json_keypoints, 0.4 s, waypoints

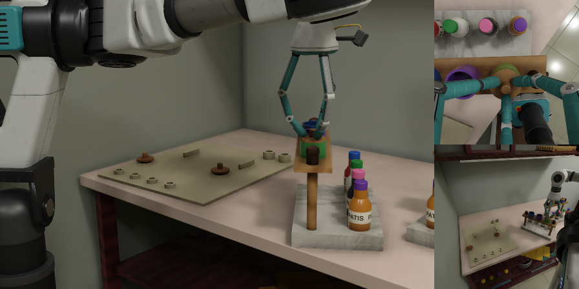R 166 -528 204, -3 0 -100, -83 56 2, 21, tips 0 -17 199, 14 8 200, -15 8 199. Base. Camera -901 -482 467, 96 12 -26, 12 -99 -3
{"arm": {"points": [169.2, -527.7, 324.2, 182.8, -539.0, 203.8, 149.0, -516.1, 204.7], "thumb": [0.0, -17.2, 198.8], "index": [14.2, 8.2, 199.7], "middle": [-14.8, 8.3, 199.5]}, "base": [0.0, 0.0, 0.000]}

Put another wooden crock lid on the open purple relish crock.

{"arm": {"points": [170.5, -526.6, 349.9, 185.3, -538.3, 229.4, 149.1, -514.3, 230.4], "thumb": [0.0, -18.2, 199.8], "index": [15.5, 9.0, 199.8], "middle": [-16.2, 8.9, 199.5]}}
